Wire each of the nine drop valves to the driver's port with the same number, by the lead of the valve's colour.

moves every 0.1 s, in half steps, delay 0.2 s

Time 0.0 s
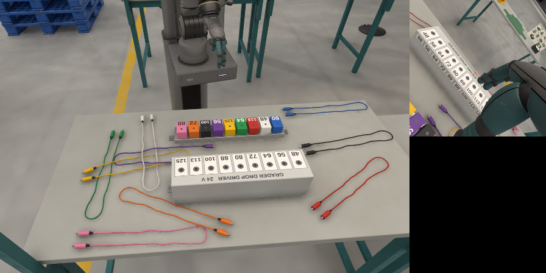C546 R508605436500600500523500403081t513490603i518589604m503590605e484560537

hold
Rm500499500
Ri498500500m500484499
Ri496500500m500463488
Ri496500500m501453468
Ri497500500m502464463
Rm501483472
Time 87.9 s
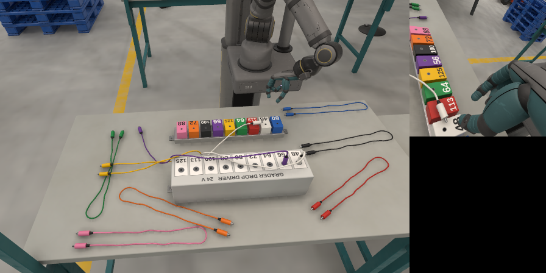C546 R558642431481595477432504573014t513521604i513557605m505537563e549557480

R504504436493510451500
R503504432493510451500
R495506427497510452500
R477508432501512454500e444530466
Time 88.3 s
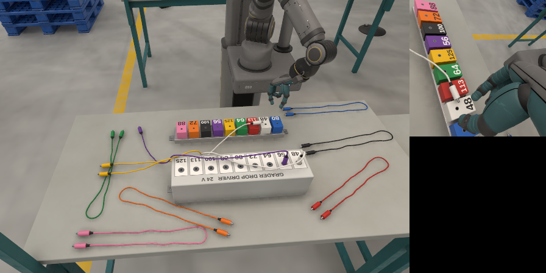C546 R559643422503596474439522576014t513521604i513557605m505537563e545558478

R458512443505512456500e430538467
R442514472513512461500e419538476
R432514501519512463500e418538490
R436512528526514468500e422536497
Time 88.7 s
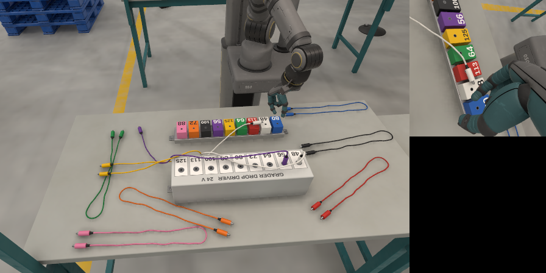C546 R557645412524593474451535580014t513521604i513557605m505537563e536563473

R443512542532514472500e428538499
R451510547538516477500e432542495
R459512547542516479500e436548492
R463514546544518479500e439554490
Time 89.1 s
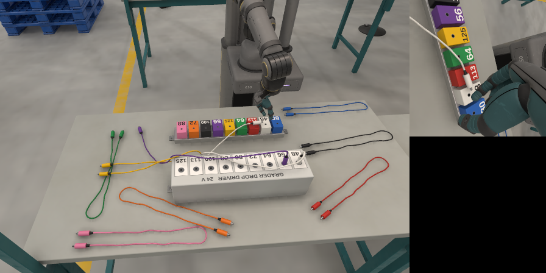C546 R549646415537591482462532587014t513521604i513557605m505537563e527567473

R467518544544518479500e441560488
R469524540544520479500e449562484
R471530536541518481500e457560483
R478540529533516484500
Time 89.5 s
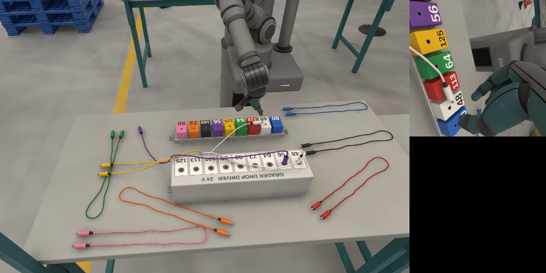C546 R542649424548588500475514596014t513521604i513557605m505537563e515578471

R485544521523510490500
R491536513
hold
hold
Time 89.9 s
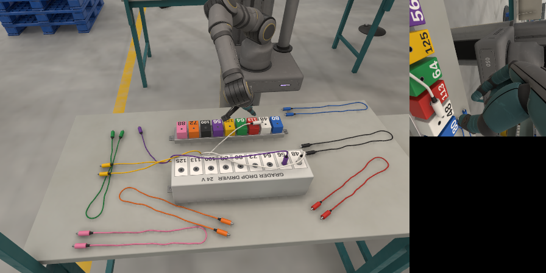C546 R539654428555583510483500598014t513521604i513557605m505537563e511584469

hold
hold
hold
R508518501500502498500t500499500i500501500
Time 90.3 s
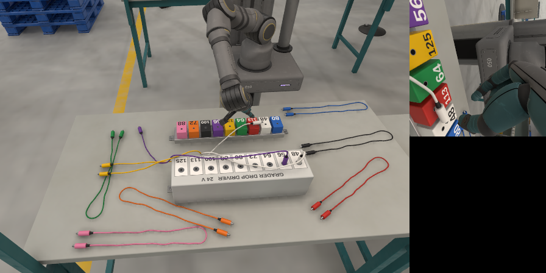C546 R539656429556582511483498599014t513521604i513557605m505537563e510585469

R516536503
R522552506502504496500e489534491
R524556506e483544491
R524552506
R522544506
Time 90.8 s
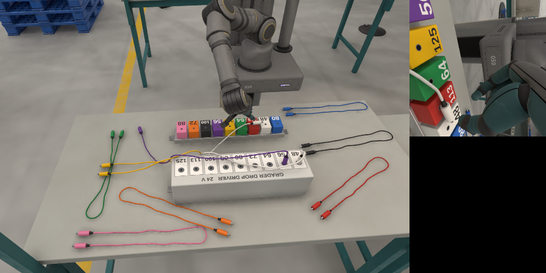C546 R541662430557581511485497599015t513520604i513558605m505537563e509589468

R516534503
R510526503
R504518500
hold
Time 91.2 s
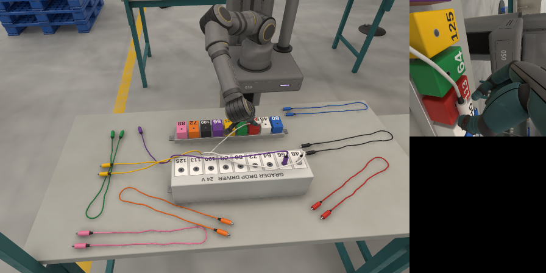C546 R544668430558581511485497599015t513520604i513558605m505537563e508593467

hold
R500502500
Rt500502500i499499500m501500500
Rt500505500i499497500
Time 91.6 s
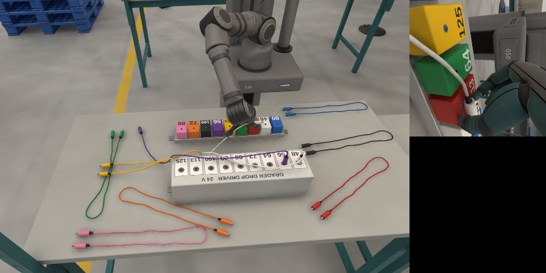C546 R544670430558581511485497599015t513520604i513558605m505537563e508594466

hold
Rt500499500i500496500
Rt500499500i500496500
Ri500496500
Ri500496500
Ri500495500
